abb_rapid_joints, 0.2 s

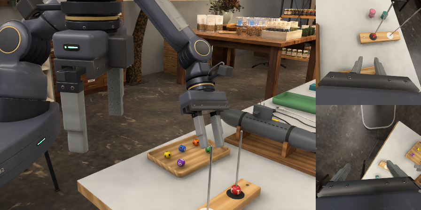R joints -15 20 -3 98 -20 68 21, 444 -179 240, 0 0 -100, 0 100 0, 110. L joints 0 47 -8 91 38 33 96, 577 130 77, 27 -52 -81, -74 -65 16, 34. Torso joints 523. Camera 606 -528 396, -22 92 -33, 97 23 0
T_ROB_R: MoveAbsJ [-15.0,20.1,-2.8,98.1,-20.3,67.6,21.0], vmax, fine, tool0;
T_ROB_R: g_MoveTo 110.0;
T_ROB_L: MoveAbsJ [0.3,47.0,-8.0,90.9,37.5,32.7,95.8], vmax, fine, tool0;
T_ROB_L: g_MoveTo 34.4;
Set_torso [523.4];

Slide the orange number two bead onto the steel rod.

T_ROB_L: MoveAbsJ [-12.6,46.6,-24.9,87.8,23.2,42.4,109.9], vmax, fine, tool0;
